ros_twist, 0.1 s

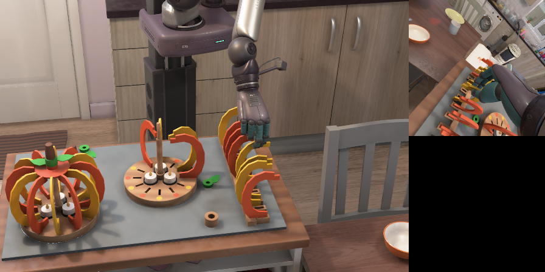R 639 -3 168, 0 0 -100, 99 -11 0, 2, tips 15 41 124, 21 57 125, 4 58 127, -10 40 66, -22 39 59. Base. Camera 1829 -634 1076, -77 31 -56, 37 93 1

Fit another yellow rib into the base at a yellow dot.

twist: {linear: {x: 0.003, y: -0.001, z: 0.050}, angular: {x: -0.04, y: -0.12, z: 0.00}}
gripper: {position: 0.000}
thumb: {thumb_x: 0.000, thumb_y: 0.000, thumb_z: 0.000}
index: {index_x: 0.000, index_y: 0.000, index_z: 0.000}
middle: {middle_x: 0.000, middle_y: 0.000, middle_z: 0.000}
ring: {ring_x: 0.000, ring_y: 0.000, ring_z: 0.000}
little: {little_x: 0.000, little_y: 0.000, little_z: 0.000}
cmd_vel: {linear: {x: 0.000, y: 0.000}, angular: {z: 0.00}}
